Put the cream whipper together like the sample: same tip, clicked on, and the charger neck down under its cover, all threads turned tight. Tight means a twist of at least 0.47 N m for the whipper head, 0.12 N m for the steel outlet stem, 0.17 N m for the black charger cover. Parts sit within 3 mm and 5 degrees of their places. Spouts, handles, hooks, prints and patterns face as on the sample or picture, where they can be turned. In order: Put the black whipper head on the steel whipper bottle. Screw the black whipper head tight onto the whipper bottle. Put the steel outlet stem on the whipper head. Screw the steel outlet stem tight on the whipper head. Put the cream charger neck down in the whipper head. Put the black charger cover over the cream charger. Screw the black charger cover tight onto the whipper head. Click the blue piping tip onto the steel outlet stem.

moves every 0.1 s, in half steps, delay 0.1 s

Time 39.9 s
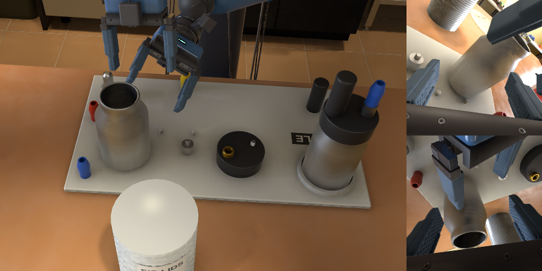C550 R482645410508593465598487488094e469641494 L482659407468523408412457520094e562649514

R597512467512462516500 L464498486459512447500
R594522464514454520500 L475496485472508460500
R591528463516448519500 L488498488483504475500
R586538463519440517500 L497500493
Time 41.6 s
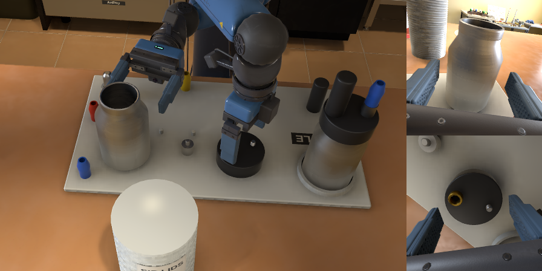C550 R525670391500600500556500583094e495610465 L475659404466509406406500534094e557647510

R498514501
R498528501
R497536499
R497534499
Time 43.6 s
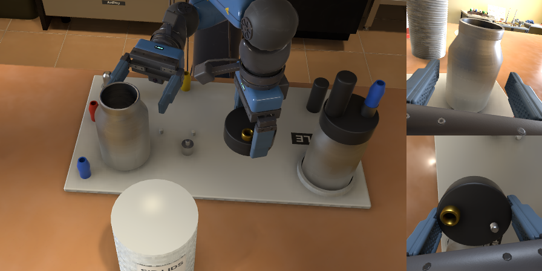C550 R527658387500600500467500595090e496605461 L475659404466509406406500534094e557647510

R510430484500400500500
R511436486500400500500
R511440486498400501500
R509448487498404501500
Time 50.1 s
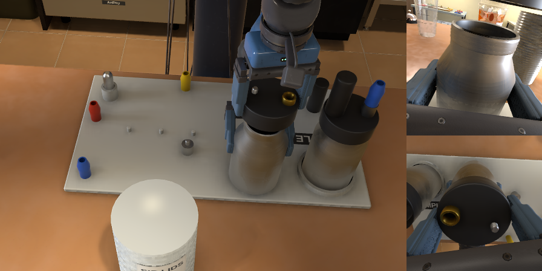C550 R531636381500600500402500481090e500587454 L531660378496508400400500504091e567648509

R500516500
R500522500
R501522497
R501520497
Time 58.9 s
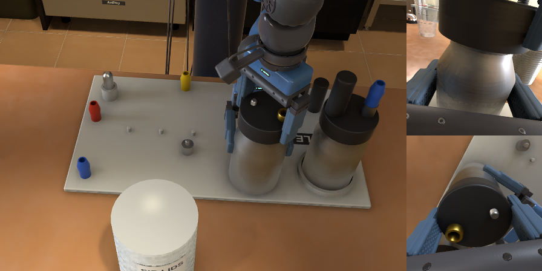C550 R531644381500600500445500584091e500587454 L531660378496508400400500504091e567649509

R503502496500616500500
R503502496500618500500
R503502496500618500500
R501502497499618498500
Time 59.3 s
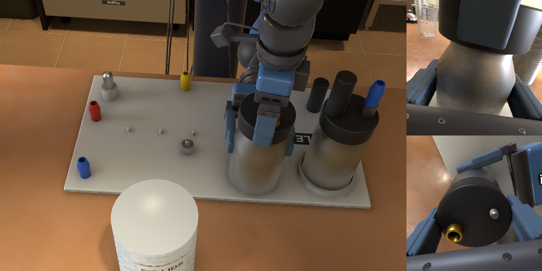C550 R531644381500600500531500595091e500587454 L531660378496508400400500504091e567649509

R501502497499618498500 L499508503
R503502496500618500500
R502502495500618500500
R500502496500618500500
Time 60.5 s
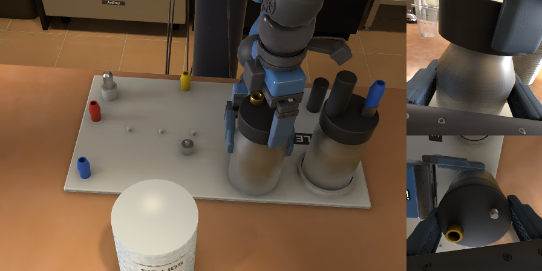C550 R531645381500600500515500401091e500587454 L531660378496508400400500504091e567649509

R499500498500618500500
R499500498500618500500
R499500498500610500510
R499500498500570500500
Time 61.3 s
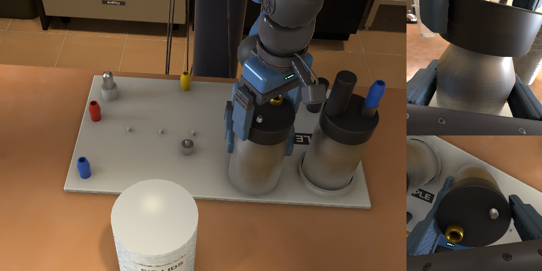C550 R531645381500600500418500443094e500587454 L531660378496508400400500504091e567649509

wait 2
R500500500500450500500
R500498500500400500500
R500498500500384500500
R500498500500382500500
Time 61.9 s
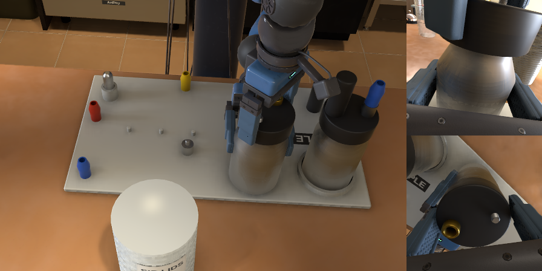C550 R531645381500600500444500417094e500587454 L531660378496508400400500504091e567649509

R500498500500382500500
R500498500500382500500
R500500500500382500500
R500500500500382500500
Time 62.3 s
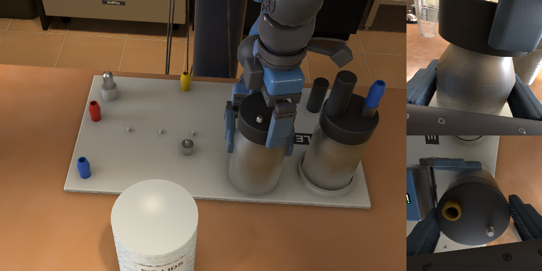C550 R531644381500600500530500405094e500588454 L531660378496508400400500504091e567649509

R500500500500382500500
R500500500500382500500
R500500500500382500500
R500500500500382500500
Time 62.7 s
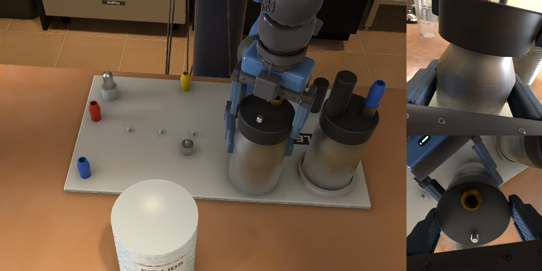C550 R531644381500600500593500464094e500588454 L531660378496508400400500504091e567649509

R500500500500382500500
R500500500498382501500
R500500500498382501500
R500500500500382500500
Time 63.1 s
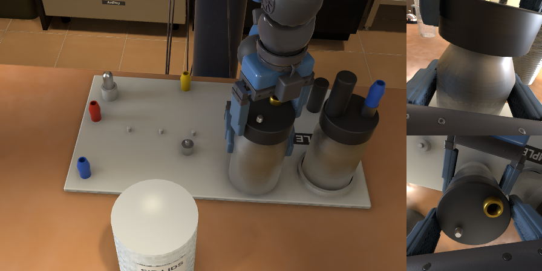C550 R531644381500600500586500551094e500588455 L531660378496508400400500504091e567649509

R500500500500382500500
R500500500500382500500
R500500500501382502500
R500500500498382501500
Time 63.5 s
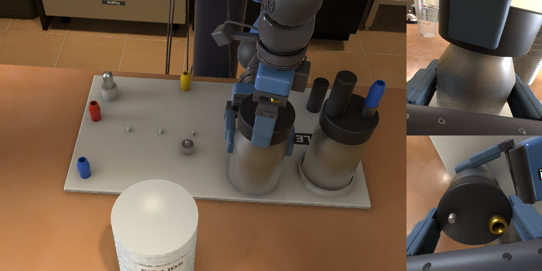C550 R531644381501600500514500599094e500588455 L531660378496508400400500504091e567649509

R500500500500382500500
R500500500500382500500
R499498498500382500500
R500502500500384500492
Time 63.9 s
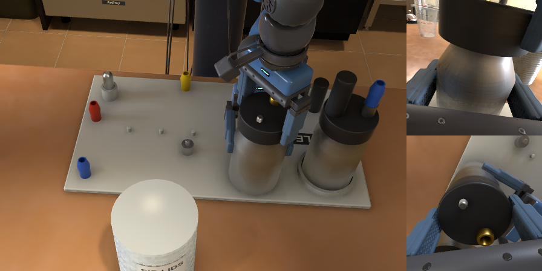C550 R531644381500600500431500573094e500588454 L531660378496508400400500504091e567649509

R500500500500382500500
R500500500500390500500
R502500499499432498500
R502500499499484498500
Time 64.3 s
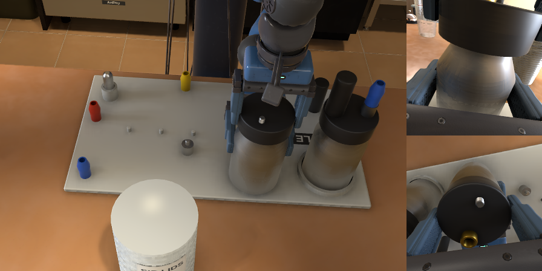C550 R531644381500600500400500494091e500588454 L531660378496508400400500504091e567649509

R502500499500546500495
R502500499500594500500
R502500499500614500500
R502500499500618500500
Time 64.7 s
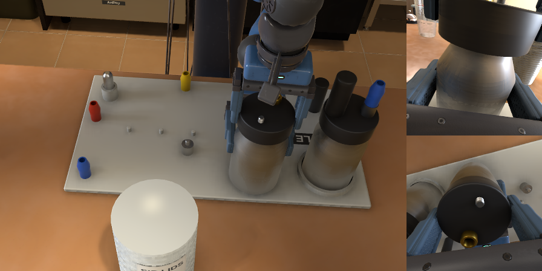C550 R531644381500600500402500520091e500588455 L531660378496508400400500504091e567649509

R502500499500618500500
R502500499500618500500
R500500500500616500500
R500500500500618500500
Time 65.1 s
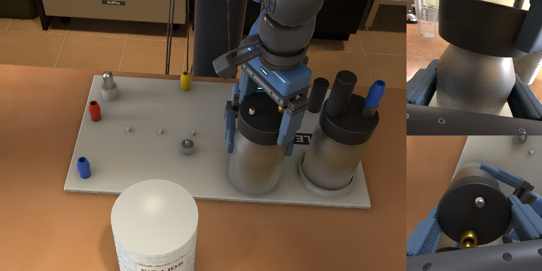C550 R531644381500600500454500589091e500588455 L531660378496508400400500504091e567649509

R500500500500618500500
R500500500500618500500
R500500500500618500500
R500500500500618500500
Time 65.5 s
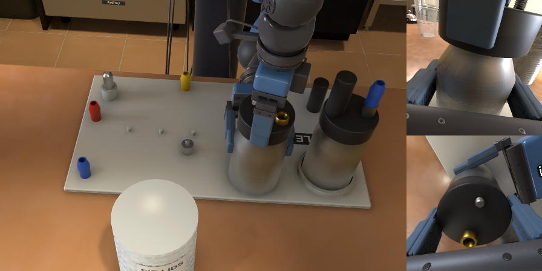C550 R531645381500600500541500591091e500588455 L531660378496508400400500504091e567649509

R500500500500618500500
R502500499500618500500
R502500499500616500500
R502500499500616500500
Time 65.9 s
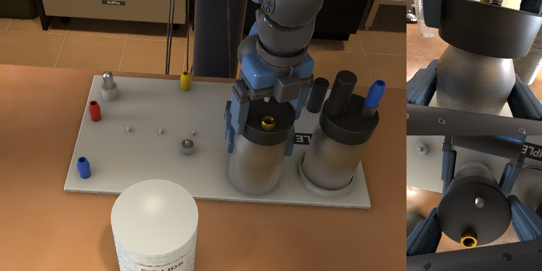C550 R531645381500600500597500525091e500588455 L531660378496508400400500504091e567649509

R502500499500618500500
R502500499500618500500
R502500499500618500500
R502500499500618500500
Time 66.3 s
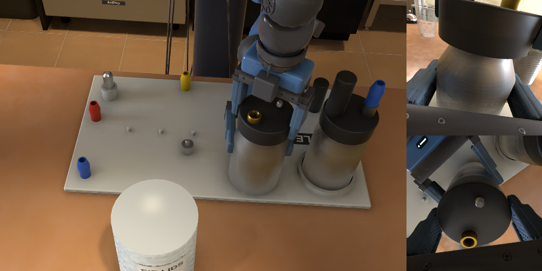C550 R531645381500600500580500440091e500588455 L531660378496508400400500504091e567649509

R502500499500618500500
R502500499500616500500
R502500499500618500500
R502500499500618500500
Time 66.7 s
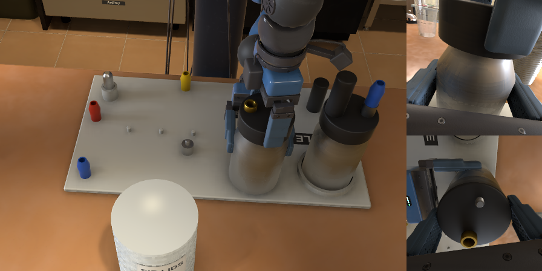C550 R531645381500600500504500400091e500588455 L531660378496508400400500504091e567649509

R502500499499616498500
R502500499499610498510
R502500499500572500500
R502500499500528500500
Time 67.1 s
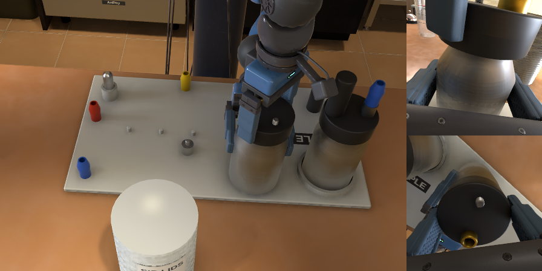C550 R531645381500600500426500433091e500588455 L531660378496508400400500504091e567649509

hold
hold
R499500498500500500500
hold
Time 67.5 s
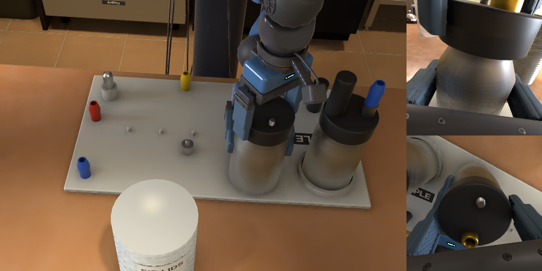C550 R531645381500600500418500443094e500588455 L531660378496508400400500504091e567649509

hold
R500500500
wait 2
R500500500500452500500
R500500500500402500500
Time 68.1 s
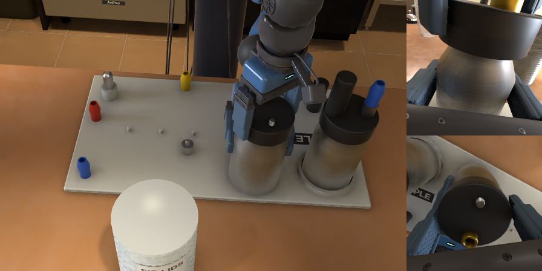C550 R531645381500600500421500439094e500588455 L531660378496508400400500504091e567649509

R500500500500386500500
R500500500500386500500
R500500500500386500500
R500500500500386500500
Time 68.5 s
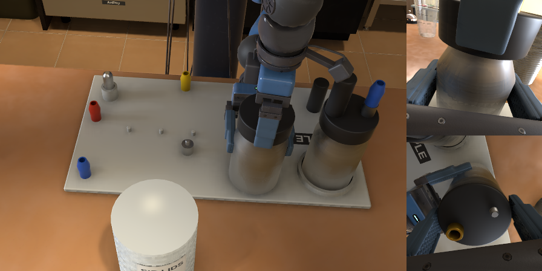C550 R531645381500600500494500400094e500589455 L531660378496508400400500504091e567649509

R499500498500384500500
R499500498500384500500
R500500500500386500500
R500500500500386500500
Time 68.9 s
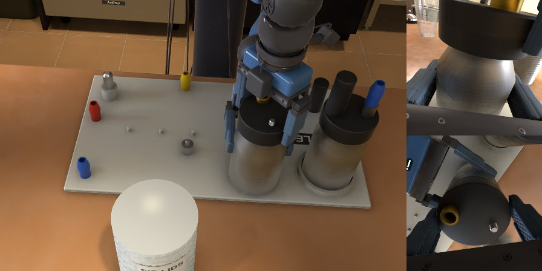C550 R531645381500600500573500432094e500588455 L531660378496508400400500504091e567649509

R500500500500386500500
R500500500500386500500
R500500500500384500500
R500500500500384500500
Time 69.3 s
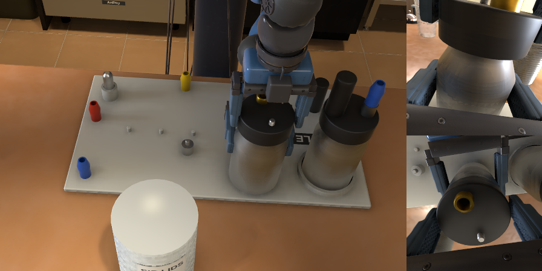C550 R531645381500600500599500512094e500588455 L531660378496508400400500504091e567649509

R499500498498386501500
R499500498498386501500
R500500500500386500500
R500500500500386500500
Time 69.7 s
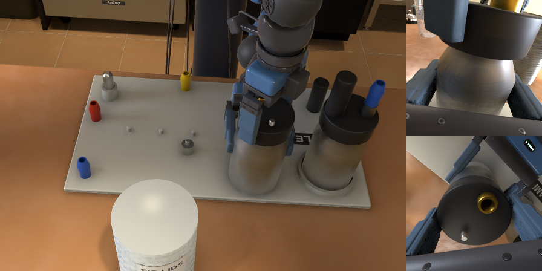C550 R531645381500600500555500584094e500589455 L531660378496508400400500504091e567649509

R500500500500386500500
R500500500500384500500
R500498500498384501500
R500498500498386501500
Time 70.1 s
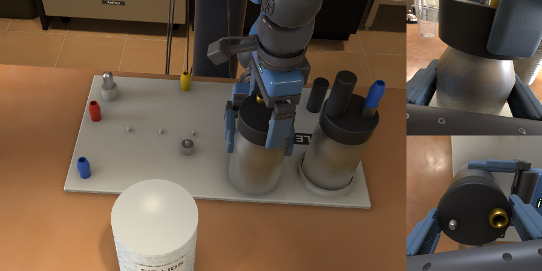C550 R531645381500600500471500596094e500588455 L531660378496508400400500504091e567649509

R500500500500386500500
R501502497500386500492
R499502498500386500500
R500500500500392500500
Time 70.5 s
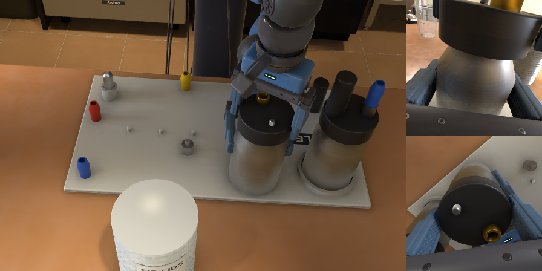C550 R531645381500600500408500539094e500588455 L531660378496508400400500504091e567649509

R500498500500434500500
R502498499500484500500
R502500499500544500500
R502500499500592500495
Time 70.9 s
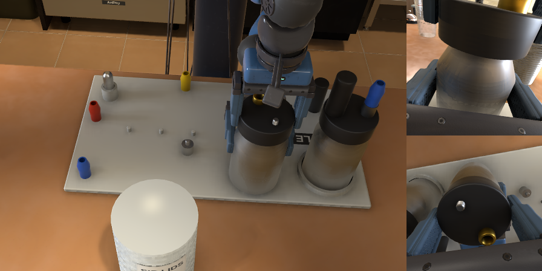C550 R531645381500600500400500506091e500588455 L531660378496508400400500504091e567649509

R502500499500612500500
R502500499500614500500
R502500499500616500500
R502500499500616500500
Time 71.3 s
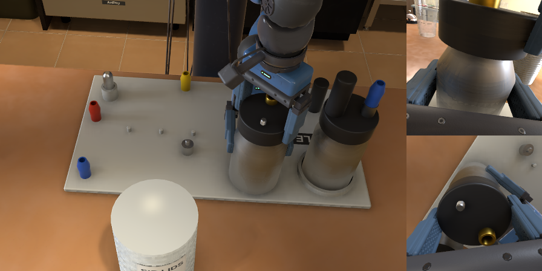C550 R531645381500600500437500578091e500588455 L531660378496508400400500504091e567649509

R502500499500614500500
R502500499500614500500
R502500499500616500500
R502500499500616500500
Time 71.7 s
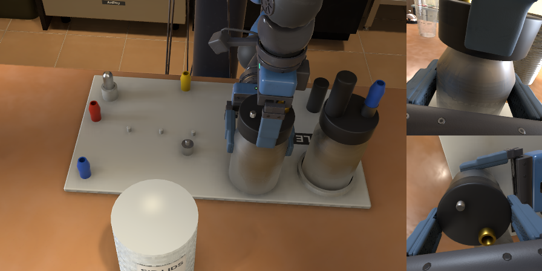C550 R531645381500600500519500598091e500588455 L531660378496508400400500504091e567649509

R502500499500614500500
R502500499500614500500
R502500499500616500500
R502500499500614500500
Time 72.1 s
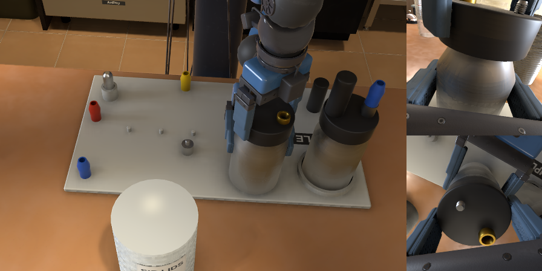C550 R531645381500600500588500548091e500588455 L531660378496508400400500504091e567649509

R502500499500614500500
R502500499499614498500
R502500499499614498500
R502500499500614500500
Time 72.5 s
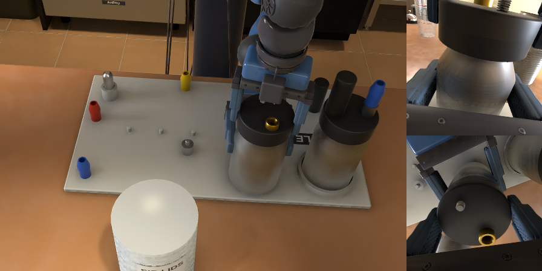C550 R531645381499600500594500465091e500588455 L531660378496508400400500504091e567649509

R502500499499614498500
R502500499499614498500
R502498499499614498500
R502498499499614498500
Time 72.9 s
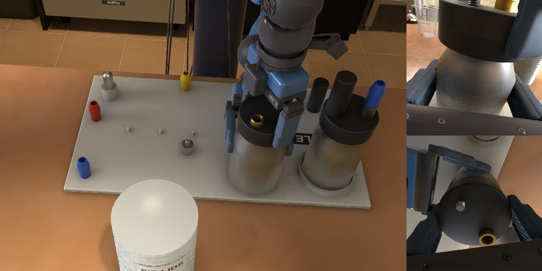C550 R531646381499600500534500406091e500588455 L531660378496508400400500504091e567649509

R502498499499616498500
R502498499499616498500
R502498499499614498500
R502498499500606500500
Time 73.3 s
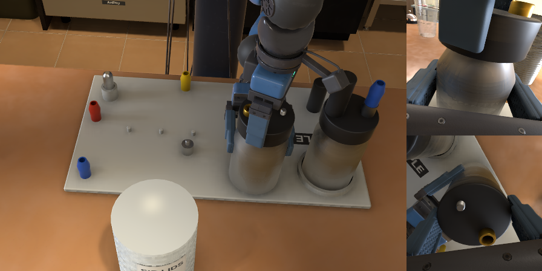C550 R531646381500600500449500414091e500588455 L531660378496508400400500504091e567649509

R502498499500566500500
R502498499500524500500
hold
hold
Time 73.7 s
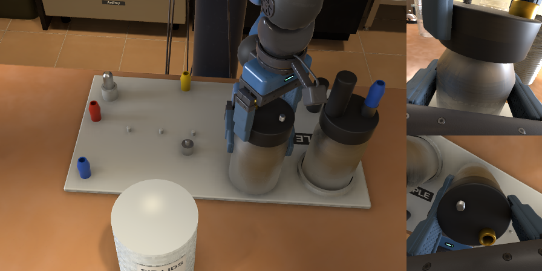C550 R531646381500600500419500441091e500588455 L531660378496508400400500504091e567649509

R502498499500498500510
hold
R500498500500492500500
R500500500500454500500
R497502499500412500500
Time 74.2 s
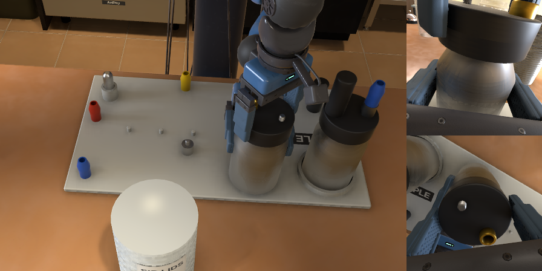C550 R531645381500600500421500439094e500588455 L531660378497508400400500503091e567649509

R499500498500394500500
R500500500500392500500
R500500500500392500500
R500500500500392500500
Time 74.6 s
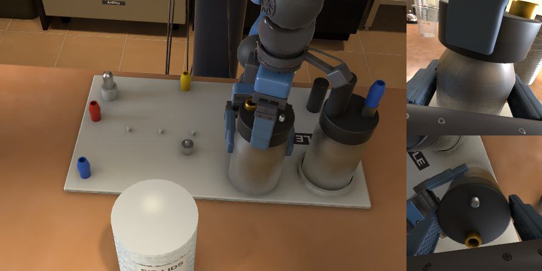C550 R531645381500600500482500402094e500588454 L531660378497508400400500503091e567649509

R500500500500390500500
R500500500500390500492
R500500500500392500500
R500500500500398500500
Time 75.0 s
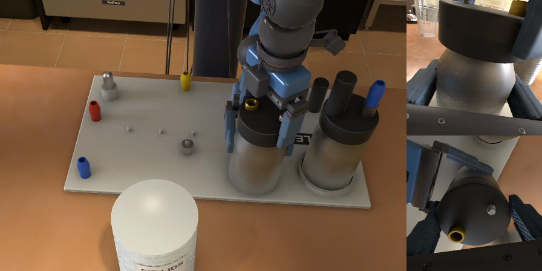C550 R531645381500600500561500420094e500588455 L531660378497508400400500503091e567649509

R500500500500436500500
R501500497500486500500
R501500497500544500500
R499500498500588500495
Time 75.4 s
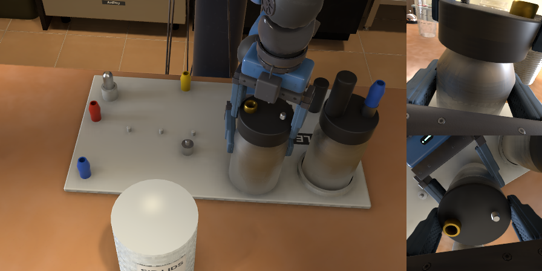C550 R531645381500600500590500456090e500588455 L531660378497508400400500503091e567649509

R499500498500606500500
R499500498500610500500
R499500498500612500500
R499500498500612500500
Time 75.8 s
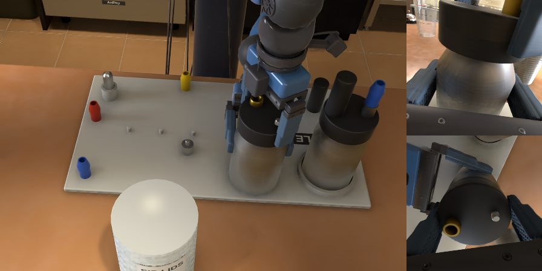C550 R531645381500600500539500408090e500588455 L531661378496508400400500504091e567649509

R502500499499618498500
R502500499499620498500 L506506499502490499490
R500500500500620500500 L504504500502490499490
R498500501501608502500 L504502500502490499490
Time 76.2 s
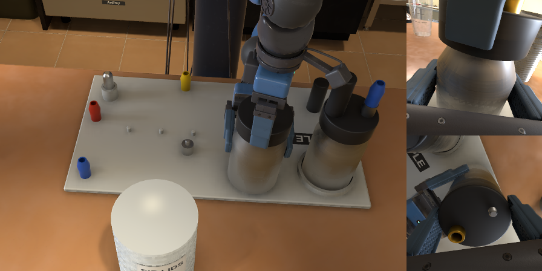C550 R531645381501600500460500408091e500589455 L530661379493508401400500507091e567649510

R498500501503572501505 L504502500502490499490
R499500503502532499504 L505500497500490500490
R500500500500514500500 L504500500500492500490
L504500500
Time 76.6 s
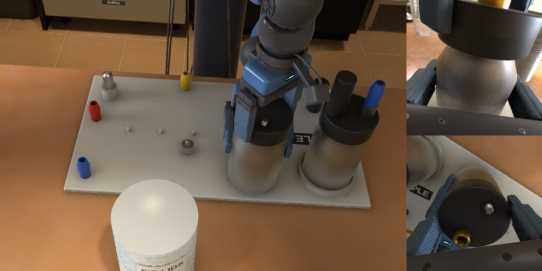C550 R531645381500600500422500438091e500588455 L530661379493508401400500507093e567649510

hold
hold
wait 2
R501500502500502500500
R501500502500496500500 L504500500502492499510
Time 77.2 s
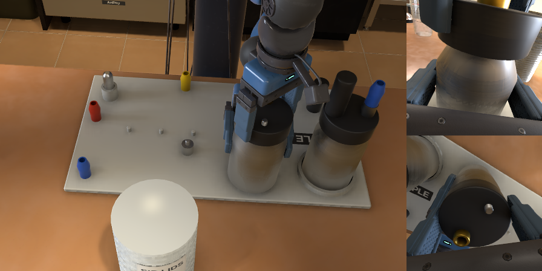C550 R531645381500600500421500438090e500588454 L530661379493508401400500507093e567649510

hold
R498500501
hold
hold
